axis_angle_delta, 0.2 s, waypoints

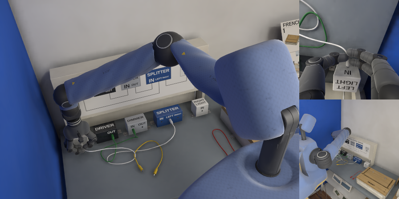R 794 286 32, 4 0 -100, 2 100 0, 0, tips 0 -13 159, 15 2 159, -15 11 160. Base. Camera -168 310 1030, 73 -28 -63, -40 -91 -6

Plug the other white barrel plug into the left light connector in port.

position: 1.0 -0.1 0.0; rotation: 0.14 -0.67 -0.73 0.1; thumb: 0.0 1.5 -1.0; index: 0.0 -1.1 -0.7; middle: 0.0 -1.4 -0.8
base: 0.0 0.0 0.0
